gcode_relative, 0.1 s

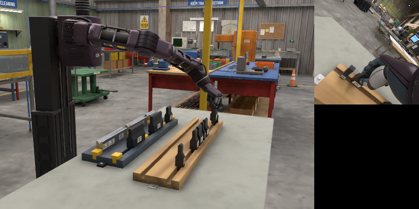R 664 -66 99, 0 1 -100, 96 -29 -1, 7, tips 13 29 104, 19 49 105, 6 49 106, -8 33 50, -17 33 45. Base. Camera 542 -1367 404, -10 97 -22, 99 11 2

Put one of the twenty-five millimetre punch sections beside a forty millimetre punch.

G91 G1 X0.0 Y0.0 Z0.0 A0.0 B0.0 C0.0 S0.0
